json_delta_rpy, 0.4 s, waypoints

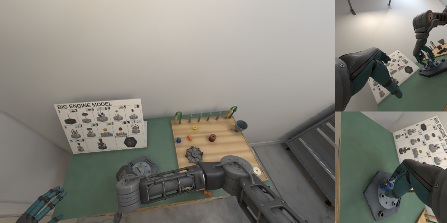R 376 138 69, 12 -25 -96, 68 72 -10, 22, tips 15 21 125, 15 70 126, 7 45 64, -10 43 56. L 299 376 150, 64 -42 -64, -55 34 -76, 96, tips 15 12 123, 21 -106 124, 4 -106 125, -13 -107 122. Base. Camera 235 -9 721, 62 -8 -78, -12 -99 0

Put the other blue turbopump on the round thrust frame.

{"right": {"position": {"x": 14.0, "y": -18.9, "z": 65.5}, "rotation": {"roll": 1.2, "pitch": 0.8, "yaw": 4.1}, "grip": 0.36, "thumb": {"thumb_x": 0.0, "thumb_y": -8.8, "thumb_z": 0.1}, "index": {"index_x": 0.1, "index_y": 10.7, "index_z": -0.9}, "middle": {"middle_x": -0.3, "middle_y": -1.2, "middle_z": 9.6}, "ring": {"ring_x": 0.0, "ring_y": -2.5, "ring_z": 8.7}}, "left": {"position": {"x": 0.3, "y": -0.1, "z": 0.2}}, "base": {"forward": -0.2, "left": 0.0, "turn_left": 0.0}}
